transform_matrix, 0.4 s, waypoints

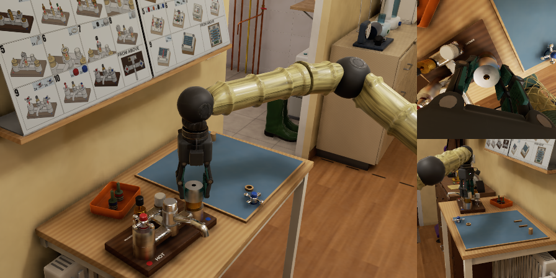R 827 -172 119, 0 0 -100, -94 -35 0, 49. Base. Camera 577 797 781, 19 -87 -46, -97 -23 3
matrix: 0.353 -0.936 0.002 0.827 -0.936 -0.353 0.002 -0.172 -0.002 -0.003 -1.000 0.119; gripper: 0.049
base: 0.000 0.000 0.000

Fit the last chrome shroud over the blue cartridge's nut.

matrix: 0.358 -0.934 0.003 0.827 -0.934 -0.358 0.001 -0.172 0.001 -0.003 -1.000 0.108; gripper: 0.040
